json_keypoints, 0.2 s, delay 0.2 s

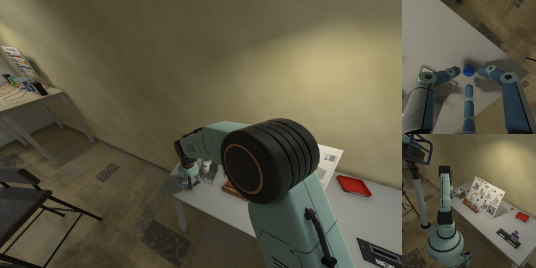R 403 332 47, -1 0 -100, 21 98 0, 39, tips 0 -27 147, 24 14 146, -24 14 147. Base. Camera 57 223 666, 76 11 -65, 15 -99 0
{"arm": {"points": [403.9, 332.4, 166.7, 397.0, 303.5, 46.7, 409.5, 361.5, 46.7], "thumb": [0.0, -27.5, 146.7], "index": [24.0, 14.0, 146.5], "middle": [-23.7, 14.1, 146.8]}, "base": [0.0, 0.0, 0.000]}

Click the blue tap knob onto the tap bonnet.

{"arm": {"points": [403.3, 331.6, 144.2, 396.3, 302.5, 24.2, 409.0, 361.0, 24.2], "thumb": [0.0, -28.1, 147.1], "index": [24.3, 14.3, 146.6], "middle": [-24.0, 14.3, 146.9]}, "base": [0.0, 0.1, 0.000]}
